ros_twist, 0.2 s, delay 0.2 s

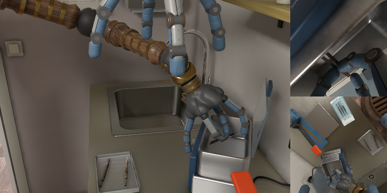R 596 -323 510, 0 0 -100, 0 100 0, 195, tips 0 -110 179, 109 0 179, 0 109 179, -109 0 179. L 871 -90 152, 54 -31 -79, 50 87 0, 1, tips 0 10 163, 138 0 162, 1 -11 163, -48 0 181. Camera 473 -830 649, 17 89 -41, 98 -19 0

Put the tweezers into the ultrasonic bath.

right_twist: {linear: {x: 0.000, y: 0.000, z: 0.000}, angular: {x: 0.00, y: 0.00, z: 0.00}}
right_gripper: {position: 0.195}
right_thumb: {thumb_x: 0.000, thumb_y: 0.000, thumb_z: 0.000}
right_index: {index_x: 0.000, index_y: 0.000, index_z: 0.000}
right_middle: {middle_x: 0.000, middle_y: 0.000, middle_z: 0.000}
right_ring: {ring_x: 0.000, ring_y: 0.000, ring_z: 0.000}
left_twist: {linear: {x: 0.002, y: 0.001, z: -0.042}, angular: {x: 0.00, y: 0.00, z: 0.00}}
left_gripper: {position: 0.000}
left_thumb: {thumb_x: 0.000, thumb_y: 0.000, thumb_z: 0.000}
left_index: {index_x: 0.000, index_y: 0.000, index_z: 0.000}
left_middle: {middle_x: 0.000, middle_y: 0.000, middle_z: 0.000}
left_ring: {ring_x: 0.000, ring_y: 0.000, ring_z: 0.000}
